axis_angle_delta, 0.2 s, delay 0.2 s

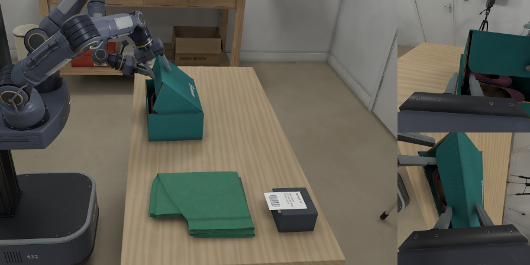R 556 -10 223, 45 0 -89, 89 -1 45, 57. L 520 124 157, 94 2 -34, 3 -100 2, 26. Base. Camera 521 -1537 926, 11 83 -54, 99 -10 5

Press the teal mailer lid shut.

right position: -2.2 0.0 -3.9; rotation: -0.02 -1.00 -0.03 12.5; gripper: 5.4
left position: -5.8 3.6 2.9; rotation: -0.01 0.70 0.71 4.9
base: 0.0 0.0 0.0
